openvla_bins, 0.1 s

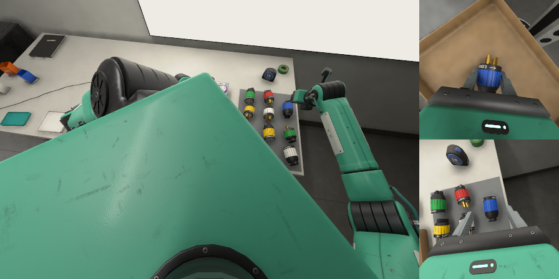R 401 -175 705, 10 -13 99, 98 17 -7, 78. L -47 -73 752, 28 73 63, -83 51 -22, 49. Camera 694, 0 -41 -91

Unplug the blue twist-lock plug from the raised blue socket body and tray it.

128 128 128 128 128 128 180 128 128 128 128 128 128 90
